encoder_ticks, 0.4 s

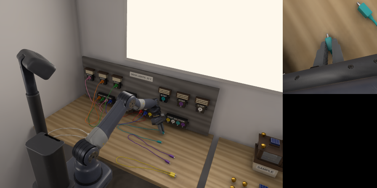R joints 12 65 47 -29 73 108, 634 -223 24, -15 -44 -88, -94 33 -1, 12. Torso joints 424. Base. Camera -566 -613 1037, 79 38 -49, 45 -89 4
2180,2792,2582,1719,2882,3271,12,424,0,0,2048

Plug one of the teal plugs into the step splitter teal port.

2206,2705,2667,1701,2769,3062,0,424,0,0,2048
